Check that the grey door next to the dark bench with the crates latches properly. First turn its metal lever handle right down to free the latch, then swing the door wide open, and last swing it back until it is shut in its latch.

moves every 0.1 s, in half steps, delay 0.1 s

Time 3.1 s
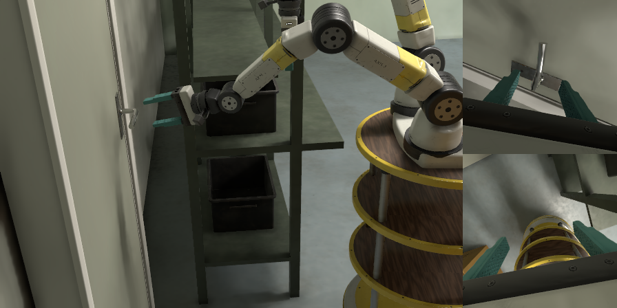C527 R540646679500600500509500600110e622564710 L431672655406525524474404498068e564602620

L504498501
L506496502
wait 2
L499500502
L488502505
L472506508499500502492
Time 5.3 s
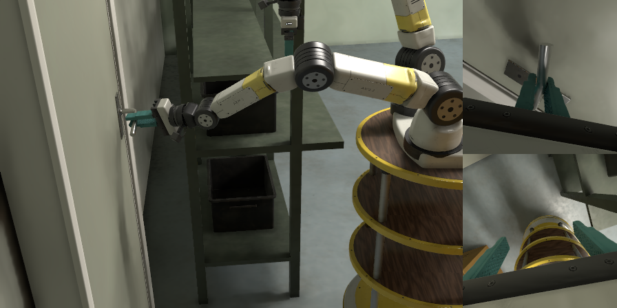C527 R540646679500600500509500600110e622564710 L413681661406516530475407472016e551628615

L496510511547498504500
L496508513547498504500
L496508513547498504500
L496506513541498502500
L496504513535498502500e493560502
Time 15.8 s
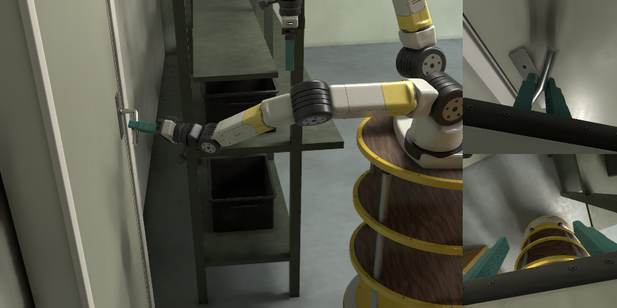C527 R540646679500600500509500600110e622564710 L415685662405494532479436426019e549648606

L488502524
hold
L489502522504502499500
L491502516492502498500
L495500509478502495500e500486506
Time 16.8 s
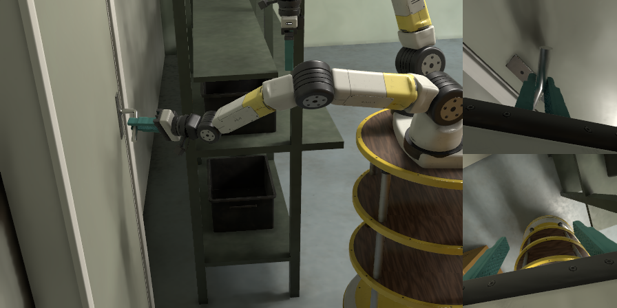C527 R540646679500600500509500600110e622564710 L415683660406509532477414454016e550636608

L497480501454500498500
L497480501455502497500
L497482503459502498500
L497484503465502498500
R503500499 L499488504473502498500
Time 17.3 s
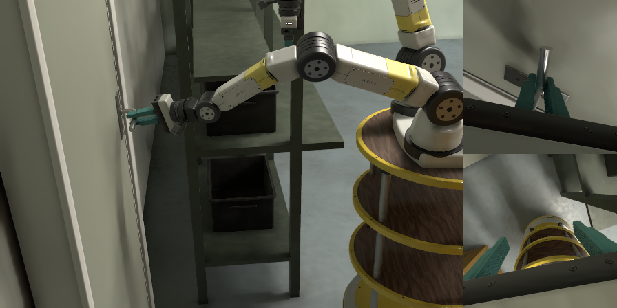C527 R540646680500600500509500600110e622564710 L415678659406523525474404492016e553621620

L503492505
L509496505497504501500
L515496505
L520496504497504501500
hold
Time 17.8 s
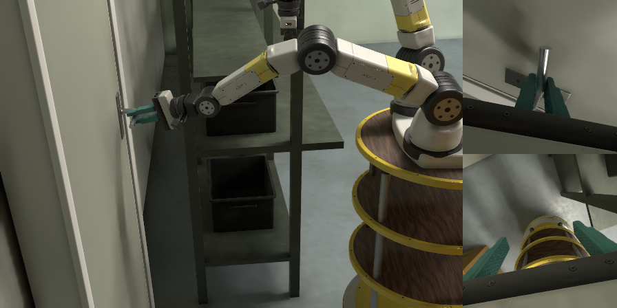C527 R540646679500600500509500600110e622564710 L415677659406526524473404499016e555617623

hold
L509496505499500502540
R504498501 L503498505501500503540
L503498505502500501540
L503498503500500500540
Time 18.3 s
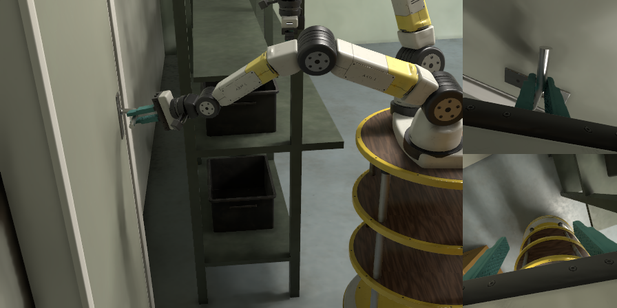C527 R540646679500600500509500600110e623564710 L415677659406525525474403499016e554617623

L512496502499500502540
L523492494499500502527
L541486488
R504498501 L560482483e527452479
L575480481e535444475
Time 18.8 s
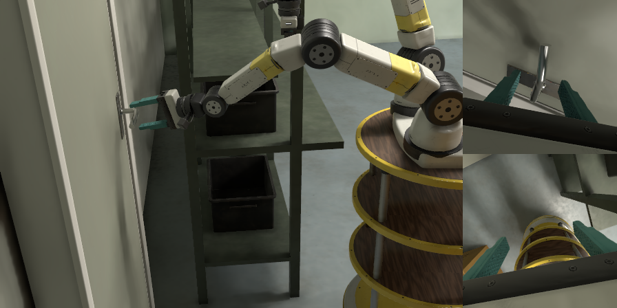C527 R540646679500600500509500600110e622564710 L422675658406524525474403499066e557613622

L582478479e541440477
L577478480e540446479
L566480483e534456483
L547486490e524472489
L529492494e513486491
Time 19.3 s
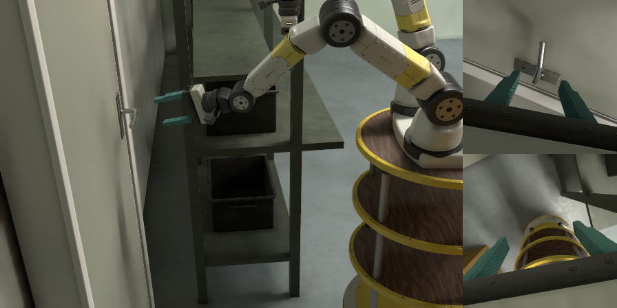C527 R540646680500600500509500600110e622564710 L441670653406524525475403499066e568597616

L513496498
L506498500
hold
hold
hold
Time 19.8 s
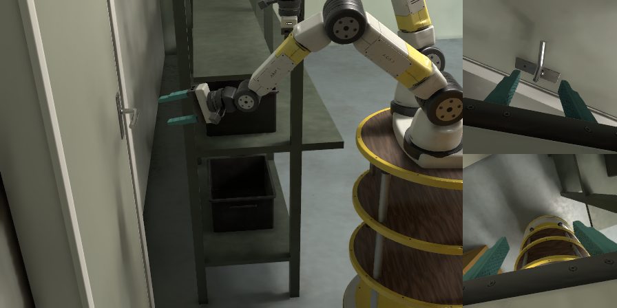C527 R540646680500600500509500600110e622564710 L443670652406524525474403499066e570594615

hold
hold
hold
hold
hold
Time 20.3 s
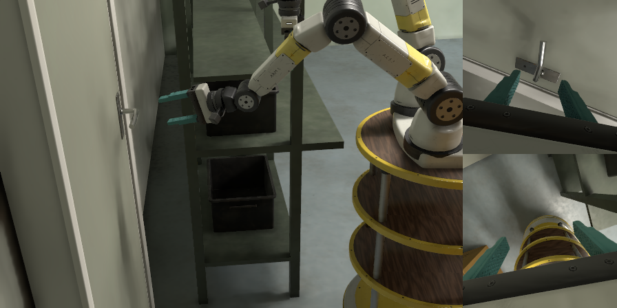C527 R540646679500600500509500600110e622564710 L443670652406525525474403499066e570594615

done
